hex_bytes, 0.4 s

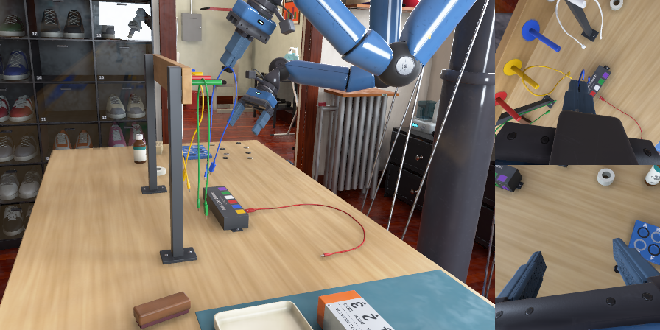R -4 277 1334, -50 75 -43, -74 -11 66, 94. L -41 61 998, -51 85 7, 69 36 63, 1. Base. Camera 407, 1 29 96, 100 -3 0

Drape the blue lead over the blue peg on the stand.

8008008008008008000009FD7B487977D8519C5FEB800800800
